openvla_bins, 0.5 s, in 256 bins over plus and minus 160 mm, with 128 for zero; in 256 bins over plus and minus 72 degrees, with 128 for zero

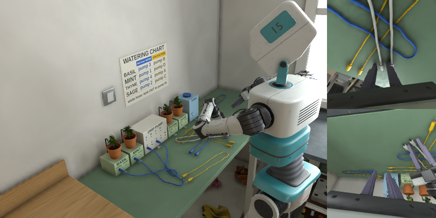R 468 -26 1758, -37 46 81, -78 32 -54, 32. L 396 167 1736, 45 78 44, -12 -43 89, 31. Base. Camera 955, -6 -90 -44

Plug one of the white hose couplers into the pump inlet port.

128 128 128 128 128 128 64 128 126 128 128 128 128 0 128 128 128
